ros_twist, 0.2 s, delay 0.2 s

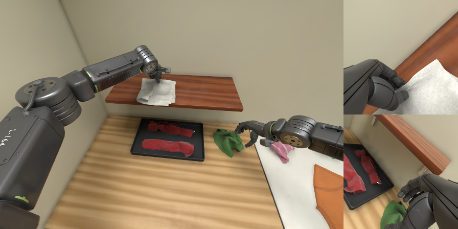R 512 -241 1130, 3 16 -99, 92 37 8, 49, tips 12 8 104, 18 70 105, 3 70 105, -11 71 102, -23 73 92. L 733 130 1232, 14 -1 -99, -99 2 -14, 0, tips 14 -39 102, 18 -50 105, 4 -50 105, -11 -45 102, -23 -47 92. Base. Head 6 45. Camera 137 7 1612, 71 7 -70, 10 -100 0

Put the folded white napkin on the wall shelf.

right_twist: {linear: {x: 0.000, y: 0.000, z: 0.000}, angular: {x: 0.00, y: 0.00, z: 0.00}}
right_gripper: {position: 0.050}
right_thumb: {thumb_x: 0.000, thumb_y: 0.000, thumb_z: 0.000}
right_index: {index_x: 0.000, index_y: 0.000, index_z: 0.000}
right_middle: {middle_x: 0.000, middle_y: 0.000, middle_z: 0.000}
right_ring: {ring_x: 0.000, ring_y: 0.000, ring_z: 0.000}
right_little: {little_x: 0.000, little_y: 0.000, little_z: 0.000}
left_twist: {linear: {x: 0.044, y: 0.001, z: -0.016}, angular: {x: 0.05, y: -0.01, z: 0.03}}
left_gripper: {position: 0.000}
left_thumb: {thumb_x: 0.000, thumb_y: 0.000, thumb_z: 0.000}
left_index: {index_x: 0.000, index_y: 0.000, index_z: 0.000}
left_middle: {middle_x: 0.000, middle_y: 0.000, middle_z: 0.000}
left_ring: {ring_x: 0.000, ring_y: 0.000, ring_z: 0.000}
left_little: {little_x: 0.000, little_y: 0.000, little_z: 0.000}
cmd_vel: {linear: {x: 0.000, y: 0.000}, angular: {z: 0.00}}
head: {pan: 0.00, tilt: 0.00}
